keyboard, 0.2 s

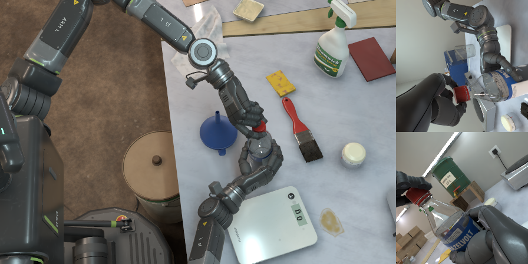R 90 1116 533, 12 9 99, 98 -19 -10, 51, tips 16 16 124, 22 83 125, 4 82 125, -12 82 121, -26 82 109. L 95 995 544, 84 54 -8, 10 0 100, 0, tips 16 -51 119, 15 -86 120, 6 -45 63, -10 -42 56, -22 -41 51. Camera 1231, -6 89 46, 100 7 0

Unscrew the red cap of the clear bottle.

R> r1 w1 x15 little -1 0 0 L> a3 q9 thumb 0 1 2
